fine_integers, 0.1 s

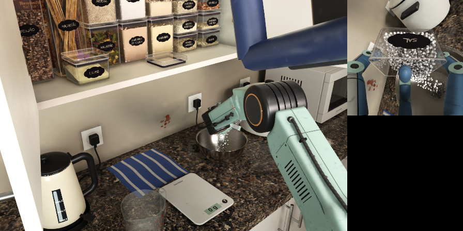R 700 -413 166, 53 -72 -45, -47 18 -86, 77, tips 0 -57 146, 50 34 147, 19 -11 106. Camera -46 415 719, 71 -56 -43, -62 -78 -2
70025,-41335,16629,-11092,22623,-15343,7702,0,-5672,14621,5047,3385,14694,1901,-1115,10590

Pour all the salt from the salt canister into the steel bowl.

69999,-40843,16737,-11942,21845,-16580,6249,0,-4338,14544,3559,1404,14598,1910,-1124,10563
